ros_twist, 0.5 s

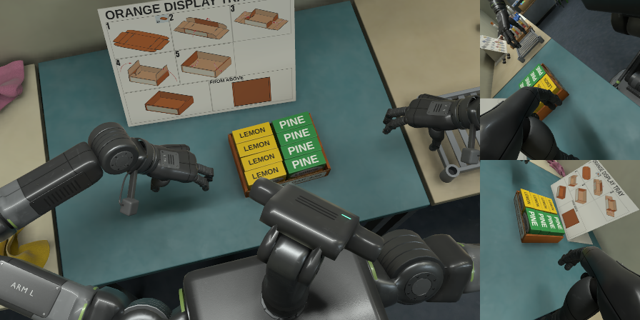R 328 -385 917, 0 1 -100, 65 76 0, 88, tips 15 -5 124, 24 99 125, 6 98 125, -10 40 66, -22 39 59. L 338 121 910, 2 4 -100, 12 99 4, 88, tips 15 5 124, 24 -98 125, 7 -99 125, -10 -40 66, -21 -39 59. Base. Camera -30 90 1939, 36 -9 -93, -24 -97 1

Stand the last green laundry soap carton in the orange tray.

right_twist: {linear: {x: -0.001, y: 0.001, z: 0.001}, angular: {x: 0.00, y: 0.00, z: 0.00}}
right_gripper: {position: 0.088}
right_thumb: {thumb_x: 0.000, thumb_y: 0.000, thumb_z: 0.000}
right_index: {index_x: 0.000, index_y: 0.000, index_z: 0.000}
right_middle: {middle_x: 0.000, middle_y: 0.000, middle_z: 0.000}
right_ring: {ring_x: 0.000, ring_y: 0.000, ring_z: 0.000}
right_little: {little_x: 0.000, little_y: 0.000, little_z: 0.000}
left_twist: {linear: {x: -0.013, y: 0.208, z: 0.014}, angular: {x: -0.08, y: 0.03, z: -0.10}}
left_gripper: {position: 0.088}
left_thumb: {thumb_x: 0.000, thumb_y: 0.000, thumb_z: 0.000}
left_index: {index_x: 0.000, index_y: 0.000, index_z: 0.000}
left_middle: {middle_x: 0.000, middle_y: 0.000, middle_z: 0.000}
left_ring: {ring_x: 0.000, ring_y: 0.000, ring_z: 0.000}
left_little: {little_x: 0.000, little_y: 0.000, little_z: 0.000}
cmd_vel: {linear: {x: 0.000, y: 0.000}, angular: {z: 0.000}}
